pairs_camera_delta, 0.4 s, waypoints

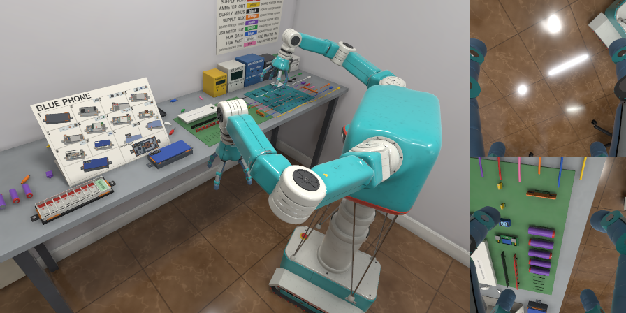R 185 -361 1335, -32 78 55, 6 59 -80, 104, tips 0 -61 124, 56 0 124, 0 56 124, -56 0 124. L -18 51 865, -5 79 62, 50 -51 70, 126, tips 0 73 123, 73 0 123, 0 -73 123, -73 0 123. Base. Camera 729, 6 -79 -62

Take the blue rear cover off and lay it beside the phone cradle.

R: position x=+58 y=+65 z=-16 rotation rx=+5.3 ry=-8.1 rz=-14.7 grip=-23 thumb thumb_x=+0 thumb_y=+3 thumb_z=+0 index index_x=+1 index_y=+0 index_z=-1 middle middle_x=+0 middle_y=+1 middle_z=-1 ring ring_x=-1 ring_y=+0 ring_z=-1 | L: position x=+0 y=+0 z=+0 rotation rx=+0.0 ry=+0.0 rz=+0.1
